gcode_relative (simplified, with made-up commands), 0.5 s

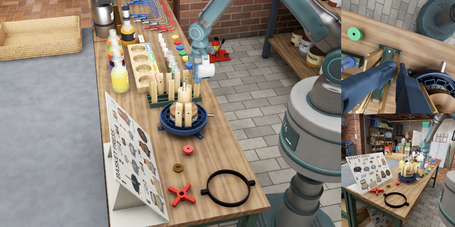R 464 -354 123, 0 0 -100, -11 99 0, 7. Camera 700 940 1034, -7 -76 -65, -100 9 -1

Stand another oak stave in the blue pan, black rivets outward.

G91 G1 X0.3 Y4.9 Z35.8 A0.3 B0.1 C-2.5 S0.0
